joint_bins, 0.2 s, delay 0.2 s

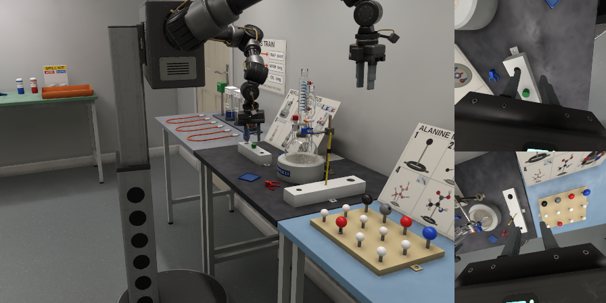R joints 124 35 -134 85 -67 27 -50, 592 -374 412, 6 1 -100, 11 -99 0, 39. L joints 84 13 -125 114 -61 -24 75, 400 142 118, 9 4 -100, -92 39 -7, 39. Torso joints 876. Base. Camera -140 -1505 601, 24 92 -30, 97 -25 -1

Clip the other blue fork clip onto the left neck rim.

128 128 128 129 128 128 129 90 119 109 125 71 116 146 112 83 128 128 128 128
